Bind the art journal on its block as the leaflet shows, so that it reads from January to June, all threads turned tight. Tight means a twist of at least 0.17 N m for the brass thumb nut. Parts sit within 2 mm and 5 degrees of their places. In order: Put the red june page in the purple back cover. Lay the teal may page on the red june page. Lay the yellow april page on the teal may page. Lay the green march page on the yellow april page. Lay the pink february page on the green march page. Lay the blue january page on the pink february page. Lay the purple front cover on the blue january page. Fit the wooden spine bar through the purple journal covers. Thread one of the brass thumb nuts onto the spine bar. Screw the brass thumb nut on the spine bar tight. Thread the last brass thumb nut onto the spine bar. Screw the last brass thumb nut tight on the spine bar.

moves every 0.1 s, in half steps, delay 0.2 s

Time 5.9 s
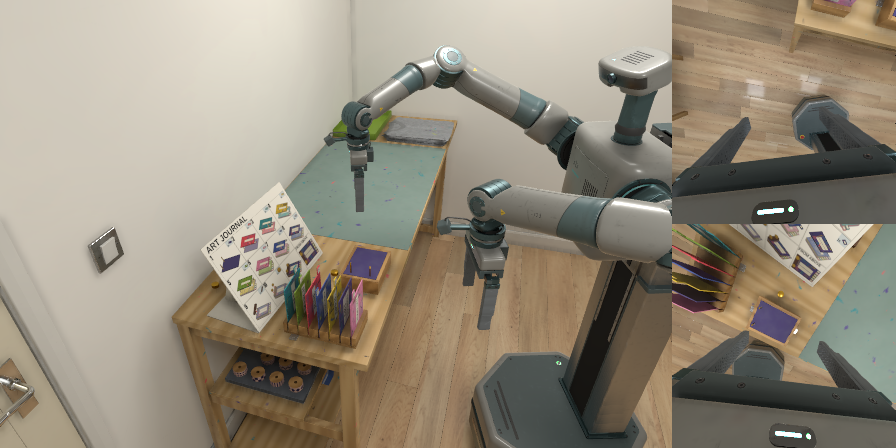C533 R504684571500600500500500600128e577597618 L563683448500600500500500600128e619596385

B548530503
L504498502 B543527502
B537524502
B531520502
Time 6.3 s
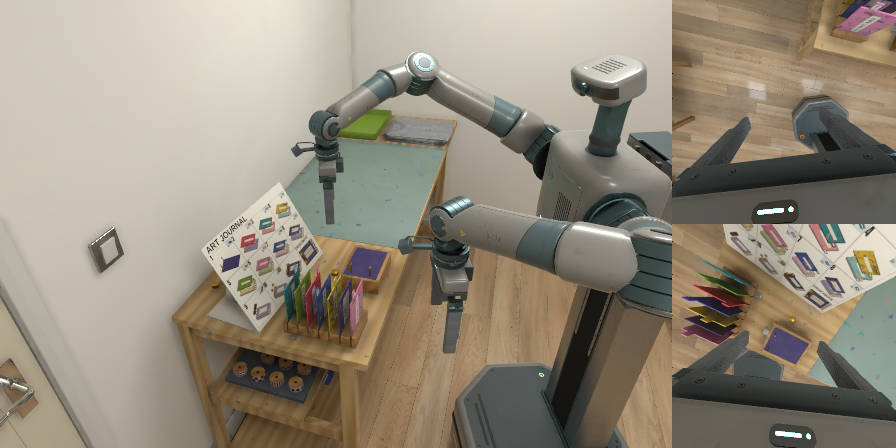C533 R482684556500600500499500600128e555597603 L543683433500600500499500600128e598596371

B525516502
B519511501
B511507500
hold
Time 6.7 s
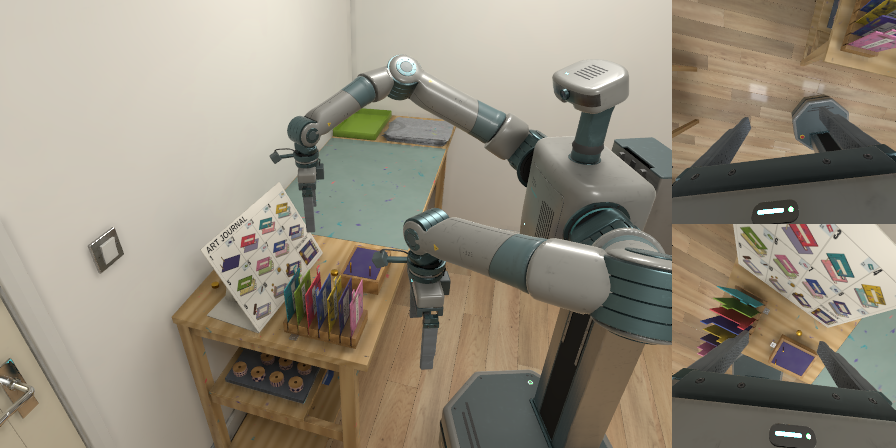C533 R470684547500600500499500600128e541597594 L531683425500600500499500600128e586596362

hold
hold
hold
hold
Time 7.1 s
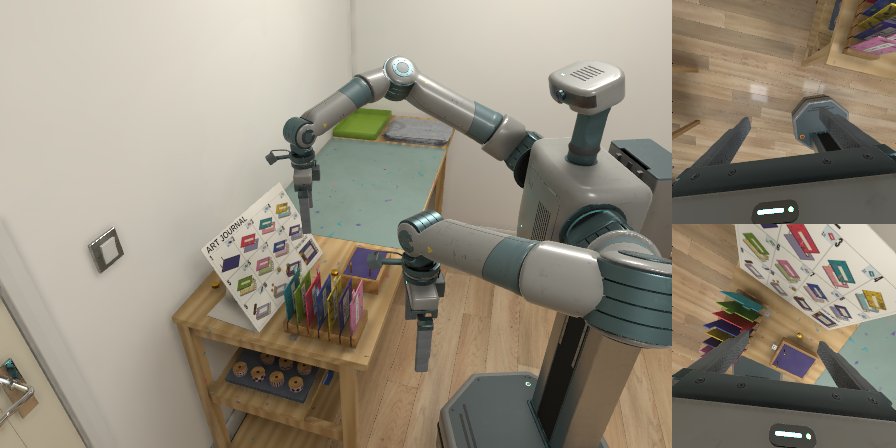C533 R469684546500600500499500600128e538597593 L530683424500600500499500600128e583596360

hold
hold
hold
hold
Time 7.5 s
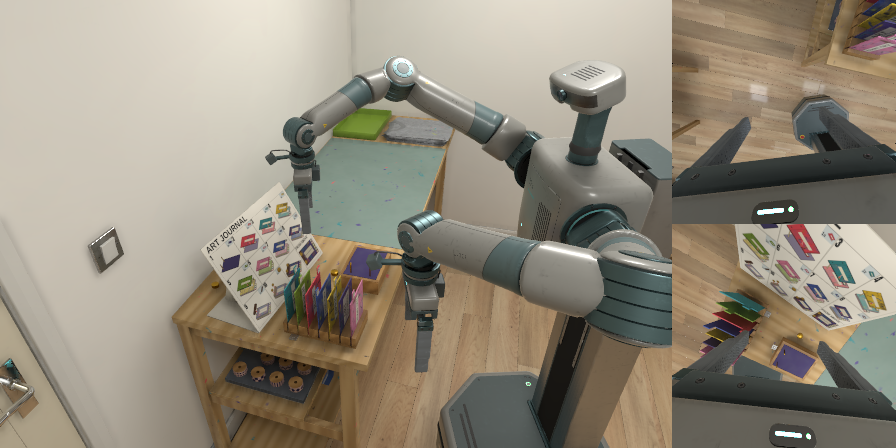C533 R468684546500600500499500600128e538597592 L529683424500600500499500600128e583596360

hold
hold
R507514468500506504500e487522493
R510526433501512508500e477536484
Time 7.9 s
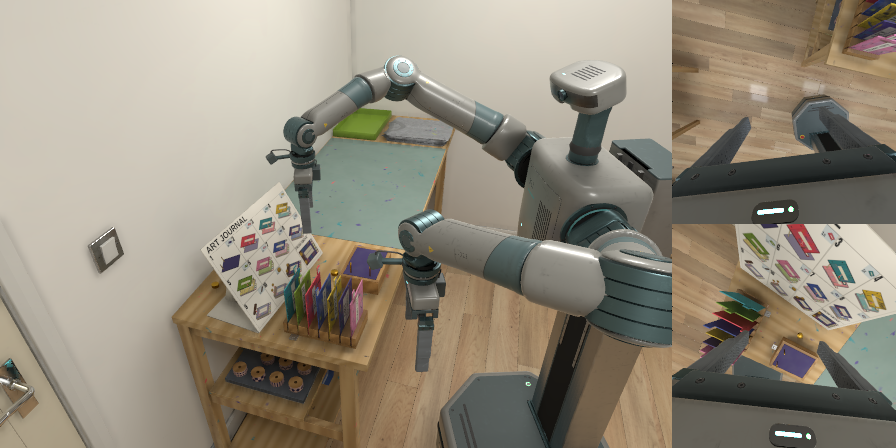C533 R468684546500600500499500600128e538597592 L530683424500600500499500600128e583596360

R514538405501520512500e473532466
R513538399503526516500
R513540399502530518500
R515538399502530518500
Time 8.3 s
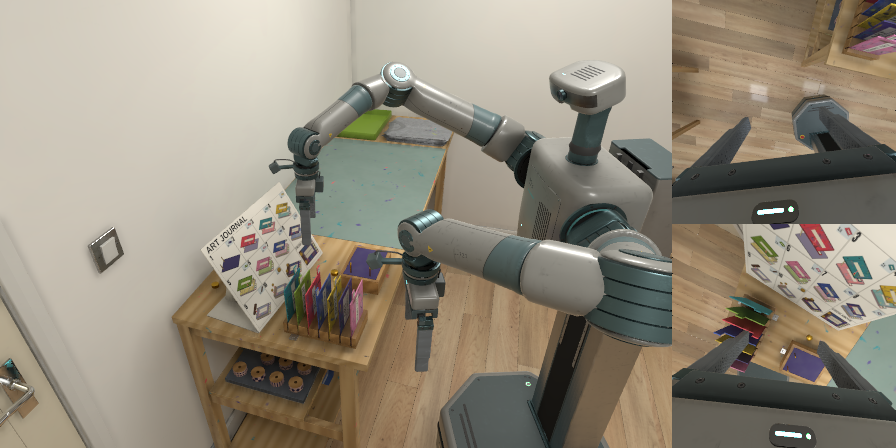C533 R469688535496600501507499600128e535600590 L529683424500600500499500600128e583596360

R515540401500530518500e480514426
R512542407501528516500e480520426
R510542427499522512500e481524438
R508536451499512508500e486520451
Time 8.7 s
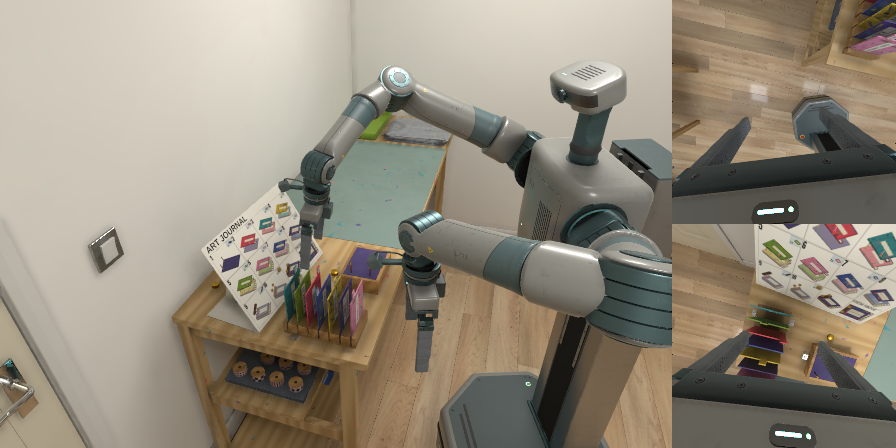C533 R471695517486599505525499597128e533600578 L530683424500600500499500600128e583596360

R506522476
R505510490
hold
hold
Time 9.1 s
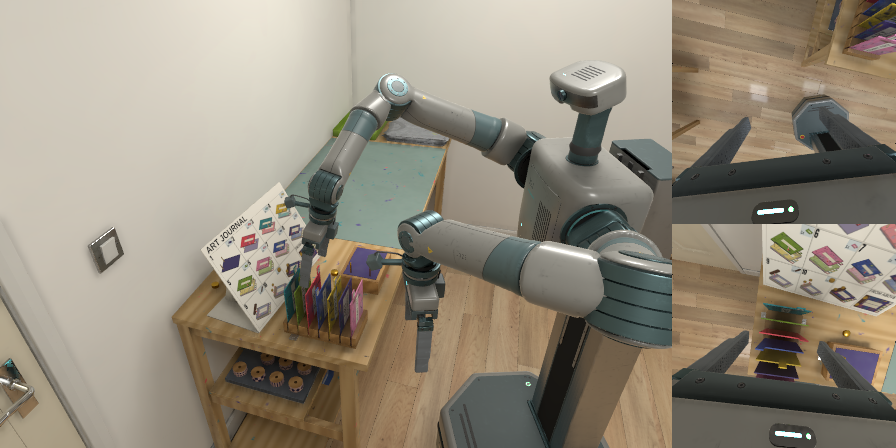C533 R472701509482598506532500595128e531602569 L529683424500600500499500600128e583596360

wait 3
R504496504
hold
hold
R502496504
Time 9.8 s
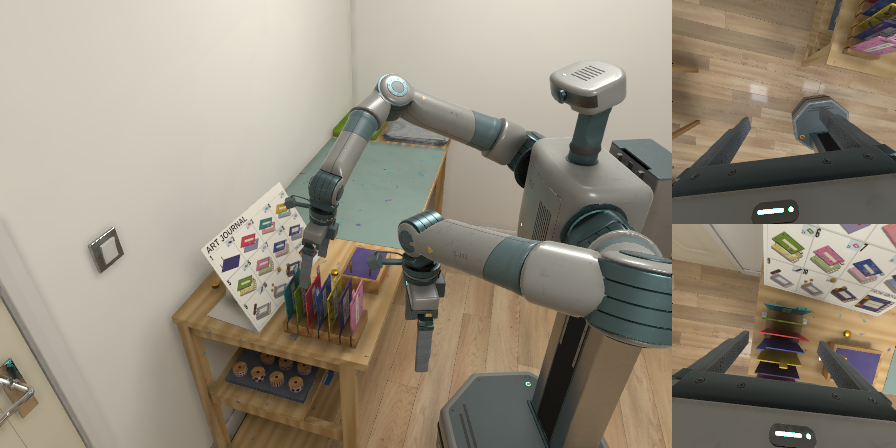C533 R472702508482598506532500595128e531603569 L530683424500600500499500600128e583596360

hold
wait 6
R502526500
R502554500500502500500
R502578500
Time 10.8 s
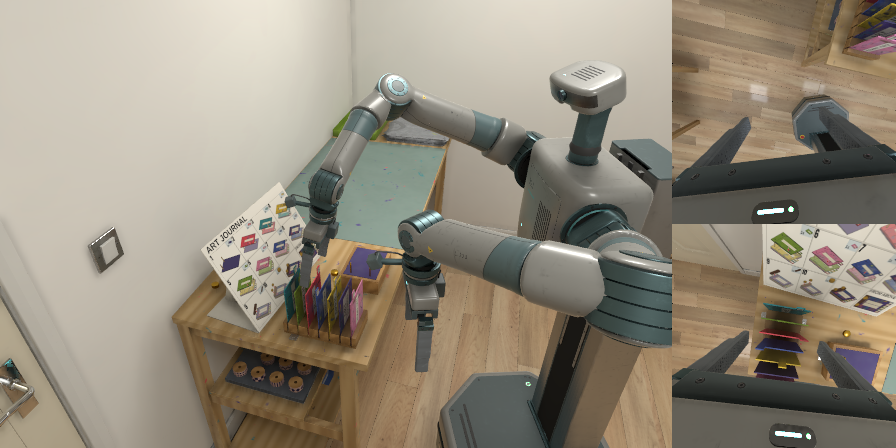C533 R472701509482598506532500595128e531602570 L530683424500600500499500600128e583596360

R502580500e474570500
R502570500
R504558502
R502536504
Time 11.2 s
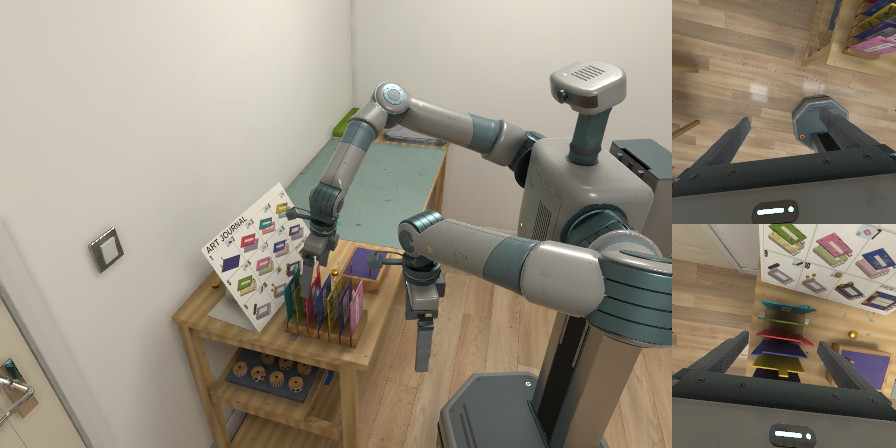C533 R472712508482598506533500595128e528609568 L530683424500600500499500600128e583596360

hold
hold
R502498500500500500467
hold
